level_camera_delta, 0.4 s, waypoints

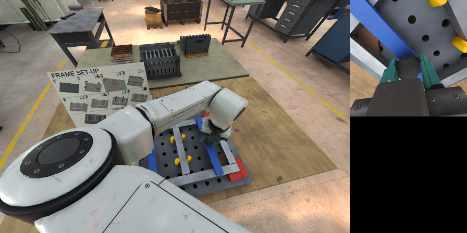R 146 470 205, 0 100 0, -96 0 30, 43. Base. Head -12 55. Camera 543, 0 82 57, 100 0 0

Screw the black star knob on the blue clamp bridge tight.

R500499501500507500511 B500500500 E501500
